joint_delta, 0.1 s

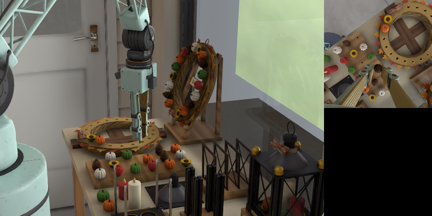R joints 44 51 107 0 21 89, 571 -522 124, 0 -1 -100, 73 -68 1, 29. Torso joints 283. Base. Camera -1123 -54 858, 89 -29 -35, -31 -95 1

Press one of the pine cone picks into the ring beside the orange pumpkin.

R468490487502533475471 B500500500
